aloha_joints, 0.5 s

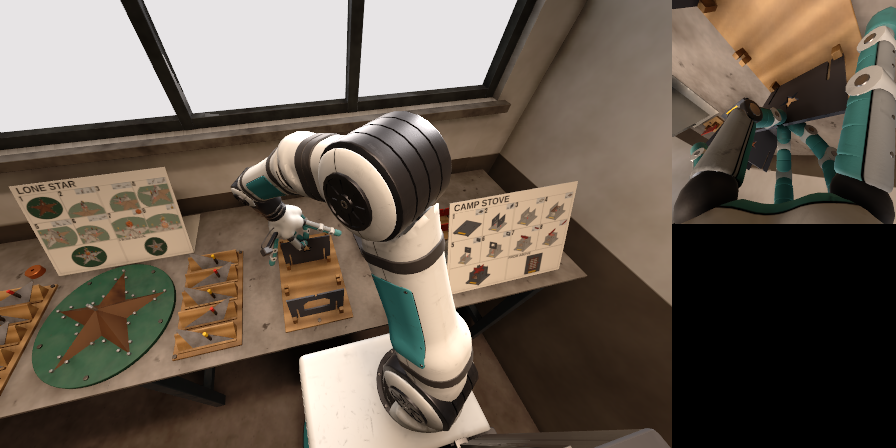R joints -31 20 109 -21 65 43, 484 157 137, 0 -39 -92, 100 -1 0, 5, tips 0 -9 142, 109 -35 133, 7 9 143, -7 9 143, -110 -36 132. Torso joints 628. Base. Camera 17 170 750, 63 -15 -76, -23 -97 0
[-0.539, 0.341, 1.910, -0.375, 1.133, 0.749, 0.03, 0.000, -0.009, 0.142, 0.109, -0.035, 0.133, 0.007, 0.009, 0.143, -0.007, 0.009, 0.143, -0.110, -0.036, 0.132, 0.628, 0.000, 0.000, 0.000]

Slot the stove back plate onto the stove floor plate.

[-0.536, 0.352, 1.919, -0.379, 1.112, 0.755, 0.11, 0.000, -0.015, 0.146, 0.113, -0.037, 0.129, 0.009, 0.012, 0.147, -0.009, 0.012, 0.147, -0.113, -0.036, 0.129, 0.628, 0.000, 0.000, 0.000]
